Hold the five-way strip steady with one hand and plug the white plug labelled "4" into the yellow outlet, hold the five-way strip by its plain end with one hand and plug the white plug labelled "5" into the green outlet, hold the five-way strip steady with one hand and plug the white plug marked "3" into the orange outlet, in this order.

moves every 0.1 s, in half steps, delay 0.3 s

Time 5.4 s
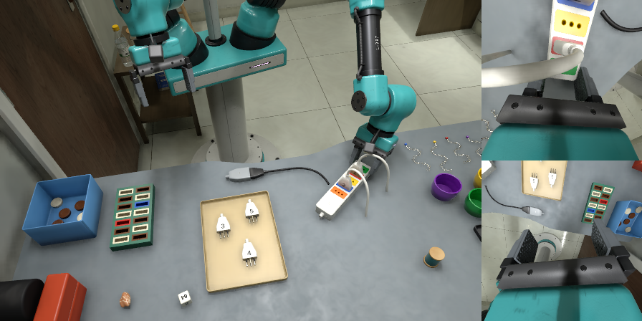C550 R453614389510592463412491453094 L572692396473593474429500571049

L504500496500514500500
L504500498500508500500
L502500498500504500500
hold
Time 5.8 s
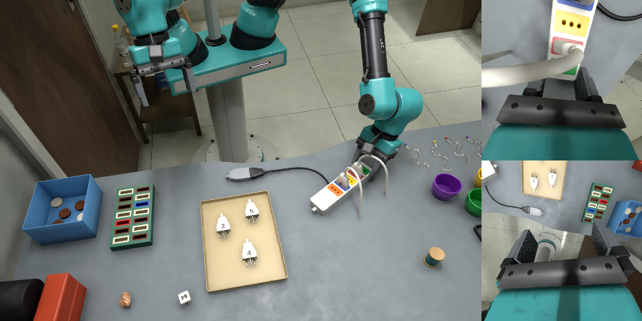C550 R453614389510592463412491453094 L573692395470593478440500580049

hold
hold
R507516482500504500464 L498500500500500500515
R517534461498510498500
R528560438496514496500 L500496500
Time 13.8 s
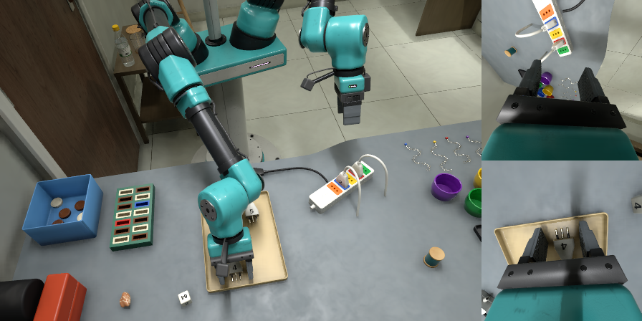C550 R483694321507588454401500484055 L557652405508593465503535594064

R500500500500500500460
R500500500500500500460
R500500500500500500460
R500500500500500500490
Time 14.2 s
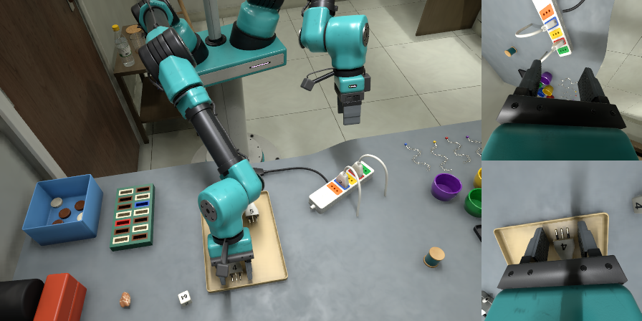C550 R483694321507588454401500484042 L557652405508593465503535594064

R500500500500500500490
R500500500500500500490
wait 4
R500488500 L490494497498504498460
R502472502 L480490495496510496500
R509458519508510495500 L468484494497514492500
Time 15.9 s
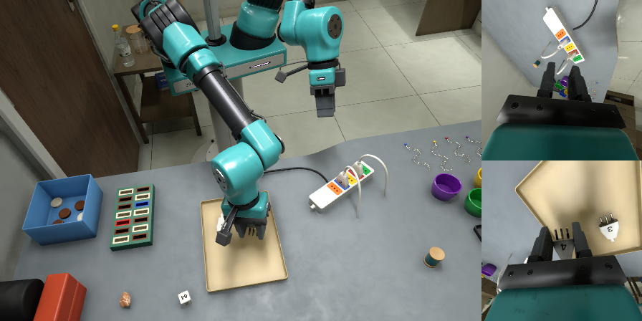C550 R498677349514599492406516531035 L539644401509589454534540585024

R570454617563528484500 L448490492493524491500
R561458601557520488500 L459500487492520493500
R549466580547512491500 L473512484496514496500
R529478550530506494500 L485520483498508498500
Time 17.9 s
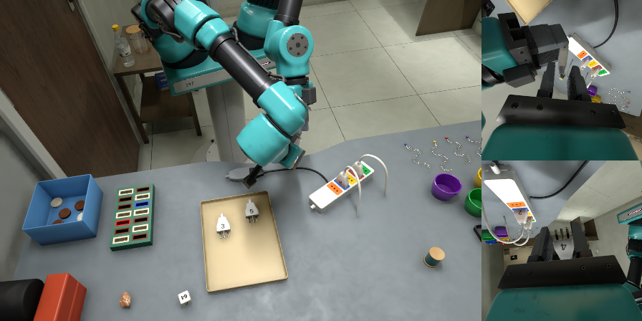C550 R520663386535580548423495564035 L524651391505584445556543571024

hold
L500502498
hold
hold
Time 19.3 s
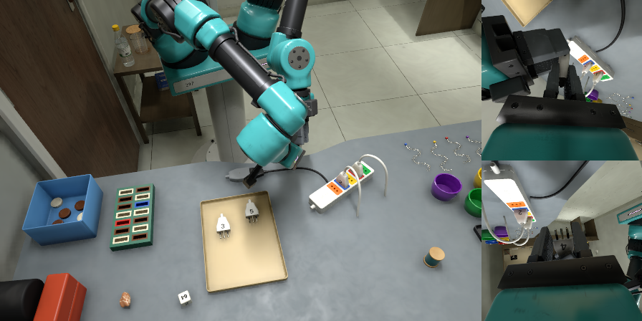C550 R520663386535580548423495564035 L524655388505584445556543571012

hold
hold
L502500502
R498502498 L504498504
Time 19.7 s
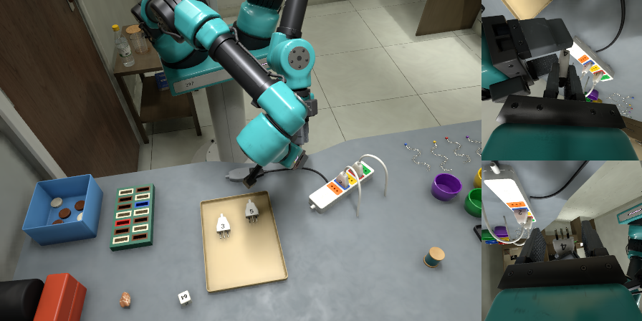C550 R520663386535580548423495564068 L524655388505584445556543571012

R496502494 L509496511
R495504490500502500500 L517492517
R505508482496504502500 L533492518502502494500
R522514469492508505500 L549496511505506484500
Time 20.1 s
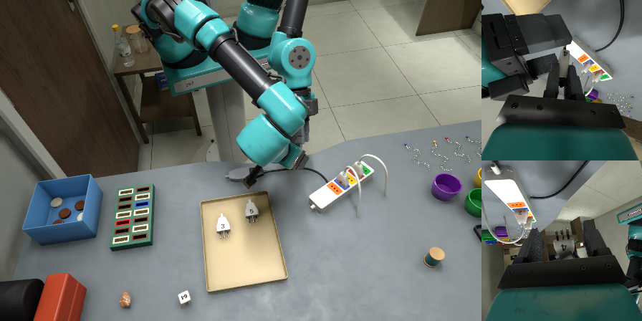C550 R519663386535580548423495564068 L525655390505584445556543571012

R539526459487514511500 L568502503512512477500
R554540450483520515500 L584510496518516469500
R560550448481520513500 L591524494522518467500
R555556452483520511500 L591536494526522470500
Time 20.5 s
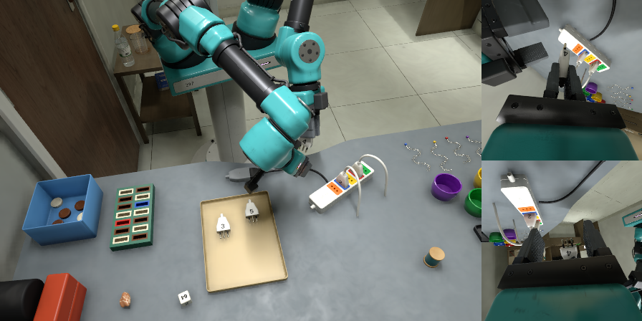C550 R524666379534584542428495569068 L536654392511585448564534569012

R543552463485518509500 L577538495526520478500
R532542474487514507500 L560534498521516483500
R519522485 L534522500513510489500
R508510495 L514510499
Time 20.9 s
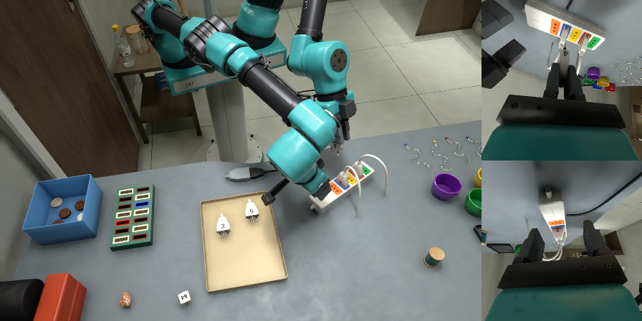C550 R535677370531591526439498579068 L555660391522590462578507562012

hold
R500500500
L500500500
hold
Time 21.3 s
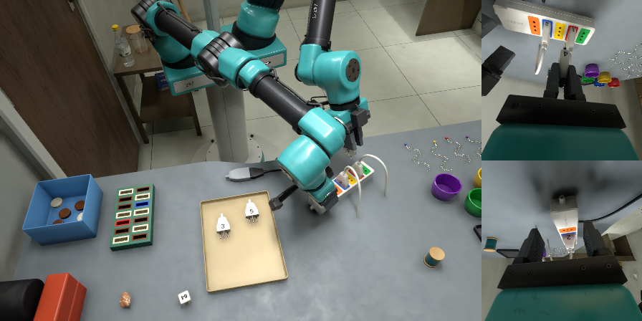C550 R537680368531592523441500581068 L559663391525591466581500559012

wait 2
R500508502500502500500 L494508496
R500518506 L491518489502502500500
R499526510498502500500 L495528484
R499532510 L505536480500502500500
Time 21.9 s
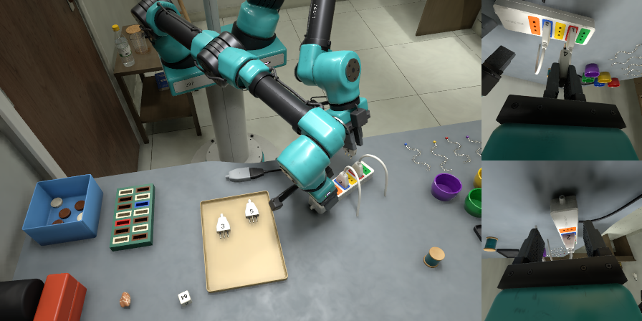C550 R537681368531592522441500581068 L559664391525591466581500559012

R499532508 L512540479
R500532504 L514536479
R502522500 L509526485
R502516500 L507518490
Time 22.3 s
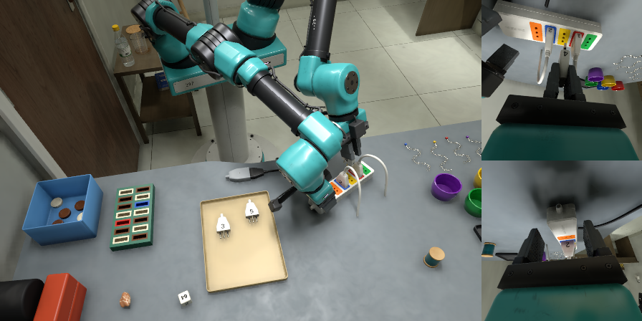C550 R537688370531593521442501582068 L559671386524591466582500558012

R500508500 L504510496
hold
hold
hold
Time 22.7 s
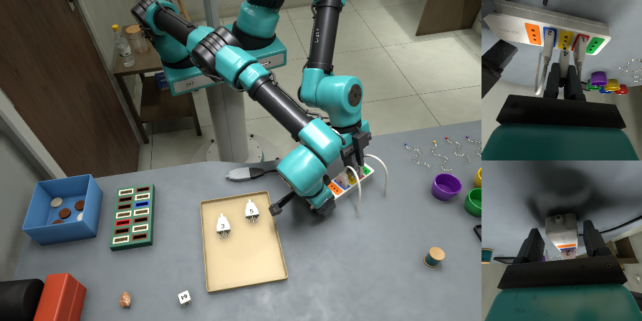C550 R537691370531593521442501582068 L561675384524591466582500558012

R500500500500500502460
R500500500500500500460
R502500500500500500460
R500500500500500500460
R500500502500500500460
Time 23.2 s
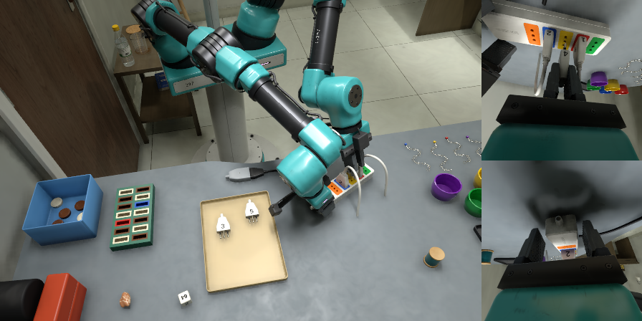C550 R537691370530593521442500582061 L561676384524591466582500558012

R500500500500500500490
R500500500500500500490
R500500500500500500490
hold
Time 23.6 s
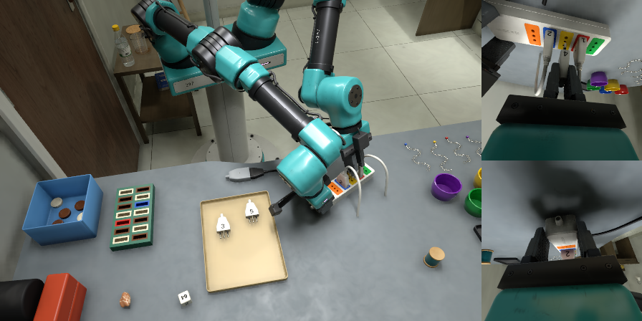C550 R537691370531593521442501582049 L561676384524591466582500558012

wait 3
L500504500
L500508500500502498500
L500512500
L500514500
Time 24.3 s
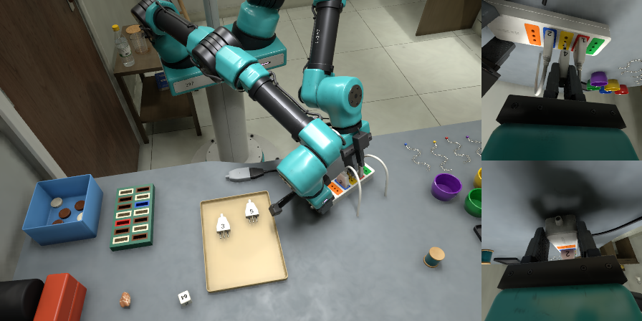C550 R537691370531593521442501582049 L561676384524591466582500558012

L500516500
L500516500
L500516498
L500512500
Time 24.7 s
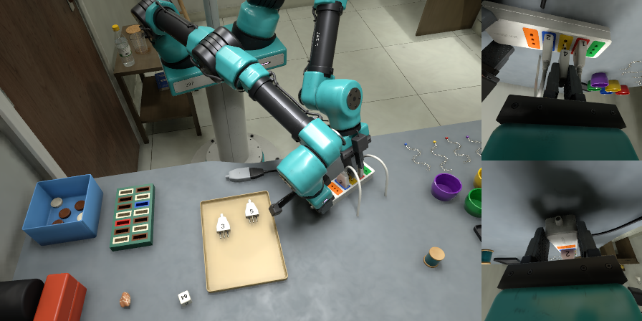C550 R537691370531593521442501582049 L561678384525591466582499557012

L500510500
hold
hold
hold
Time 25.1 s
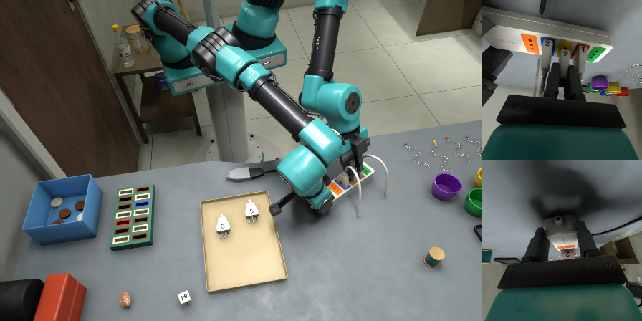C550 R537691370531593521442501582049 L561680384525591466582499557012

L500512500
L500520500
L500526500
L500530500
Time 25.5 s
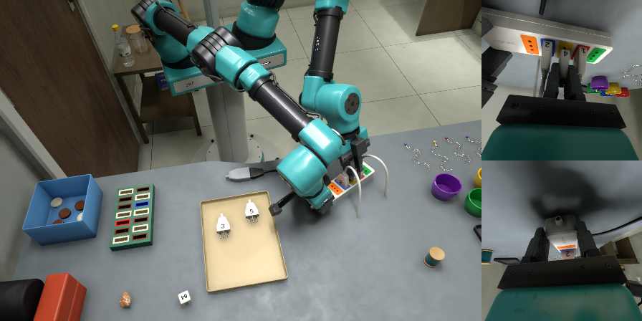C550 R537691370531593521442501582049 L561681384525591466582499557012

L500534500
L500536498
hold
hold
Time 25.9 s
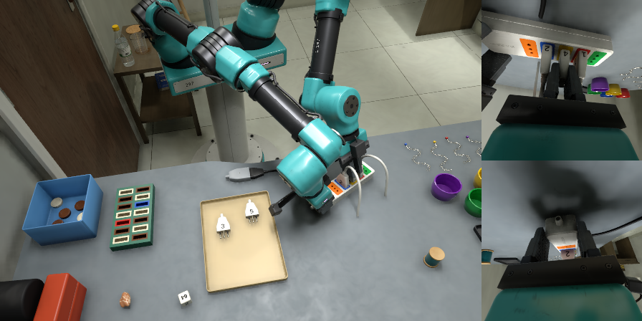C550 R537691370531593521442501582049 L561683384525590465582499557012

L502520500
L500512500
L500504500
L500496500
hold
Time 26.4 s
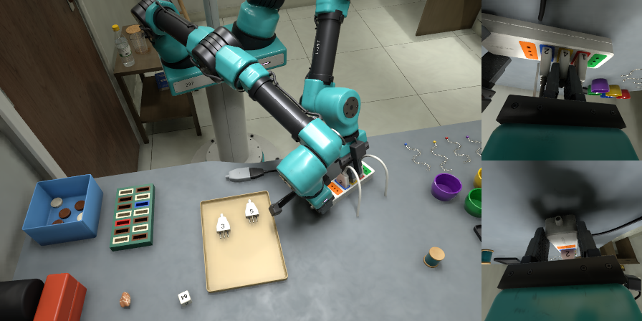C550 R537691370531593521442501582049 L561683384525590465582499557012

hold
hold
L500496500
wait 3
R500502500500500502510 L500498500500500500510
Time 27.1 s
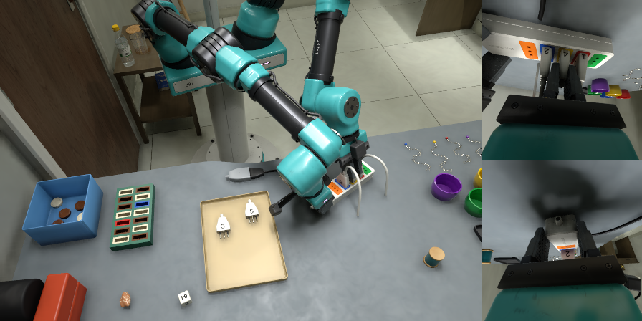C550 R537691370531593522442500582049 L561683384525591466582499557012

R500502500500500502509 L500498500500500500504
hold
hold
R500498500
R500496500 L500500500
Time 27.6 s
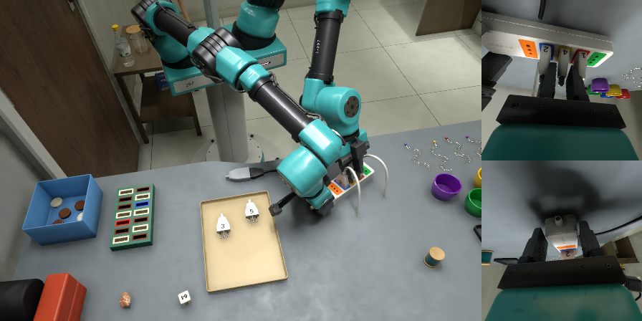C550 R537692370531593522442500582058 L561683384525591466582499557016

R498486498 L498492504
R498474498 L493480508
R488462495496498502500 L491468513
R473456490487492507500 L487456519
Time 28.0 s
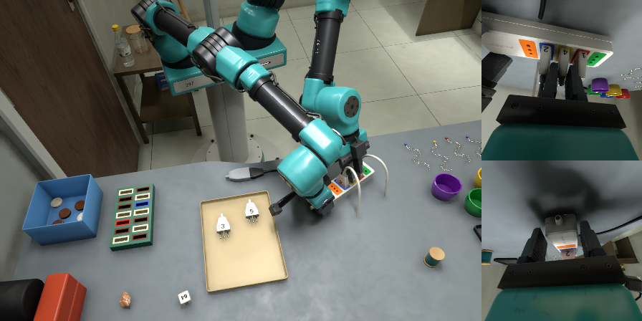C550 R537691370530593522442500582058 L561683384525591466582499557016

R449460482477482514500 L480446525
R423474477464470524500 L476436530500500502500
R408486474456460529500 L474430530500500506500
R403492475454450529500 L470422522497502514500
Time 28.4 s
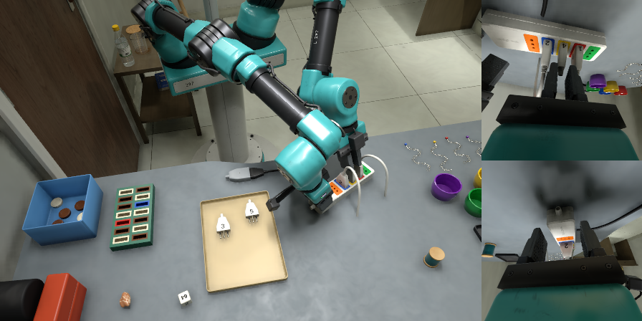C550 R534684369528594518440502580058 L559676387525591466582499557016

R409502480458442527500 L469420510494502522500
R417506484462436523500 L466418502492502526500
R424512491469434520500 L464418495490504529500
R430518495475432516500 L464418494486508531500
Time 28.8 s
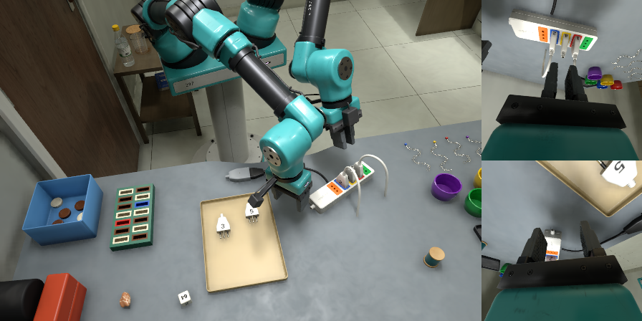C550 R513680363505599490416510553058 L552659393518591464582506556016

R446518500481440513500 L468430494484506527500
R464514503487456507500 L476452496486504521500
R478510502494474504500 L486472497493504514500
R492506501498488502500 L494488498498502506500
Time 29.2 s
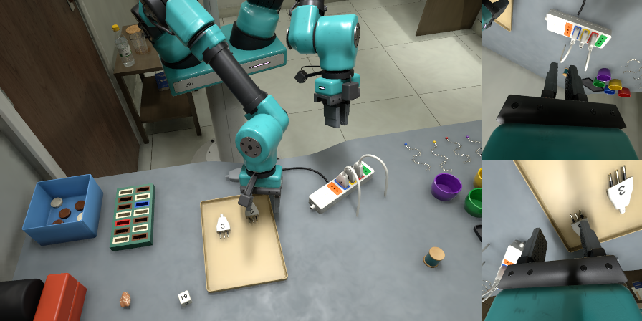C550 R498683360501595470400503504058 L545641392497589455581529551016

L498498500
R500500500
hold
hold
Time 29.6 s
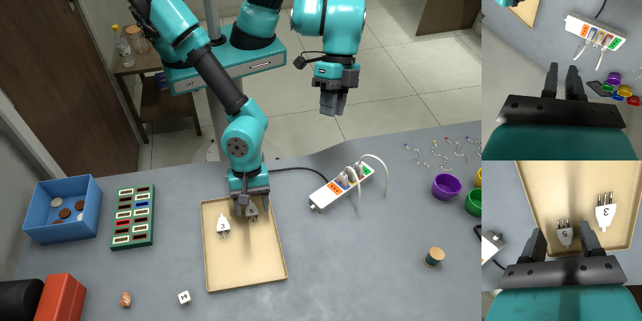C550 R494685361504594466401499486058 L542636392488586451579538548016

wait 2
R498510498500500500497
R498522494
R499532492500500498500
R501534492
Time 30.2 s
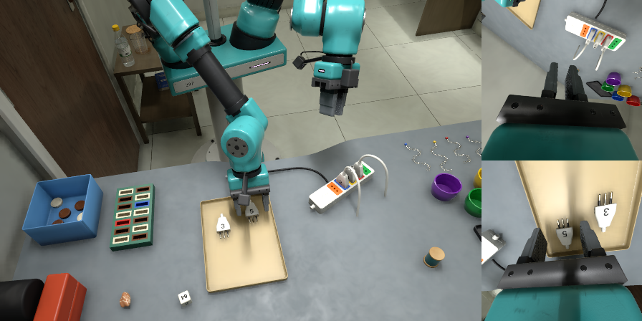C550 R494685361504594466401500487056 L542636392488586451579538548016

R500530496
R502524498
R500518500
R500510500
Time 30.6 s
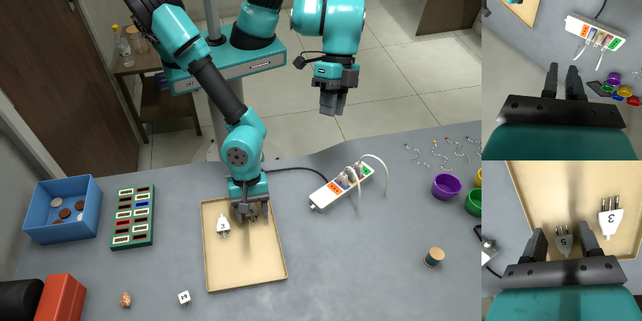C550 R494692359505594466401500487055 L542636392488586451579538548016

hold
hold
hold
R500500500500500500460
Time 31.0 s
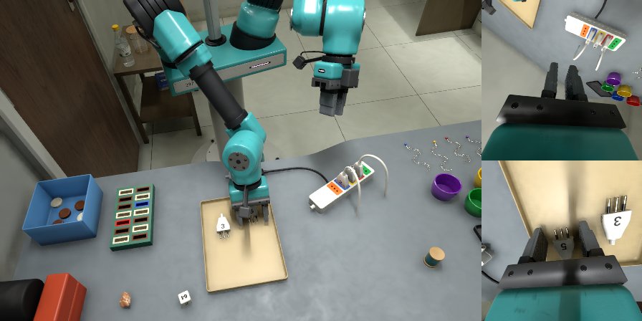C550 R494695359505594466401500487055 L542636392488586451579538548016

R500500500500500500460
R500500500500500500460
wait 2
R500500500500500500460
R500500500500500500463
hold
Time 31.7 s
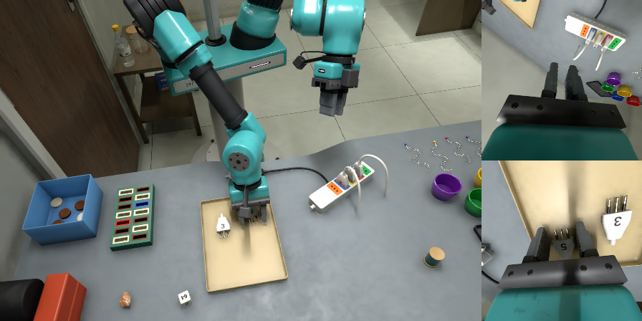C550 R494695359505594466401500487037 L542636392488586451579538548016

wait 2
R500486500 L500500500500500500508
R500472500500502500500 L500500498
R506458502504512498500
R516454507513526493500 L500500498
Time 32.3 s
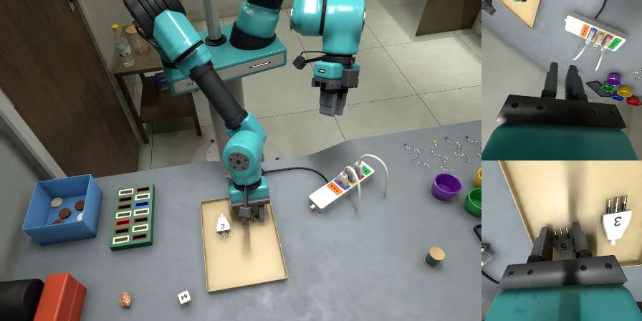C550 R494695359505594466401500487035 L542636392488586451579538548016

R531456516523544488500 L498500498
R544462523531560482500 L498504496
R560466530540564477500 L500506496
R568466535546564471500 L500506498
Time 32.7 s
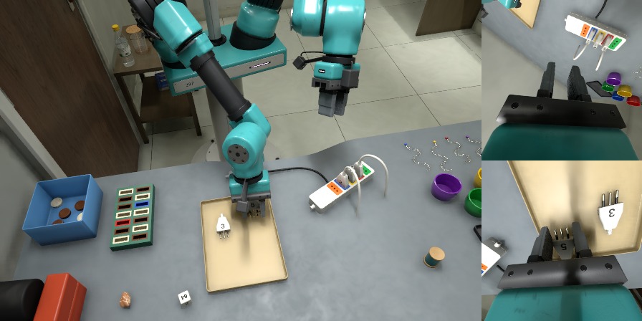C550 R496685360505596471400505501035 L542636392489586451579538548024

R577464539553558466500 L498506498
R583460540555550460500 L498508498
R591454540557542454500 L500510496
R593450541558536450500 L500512496
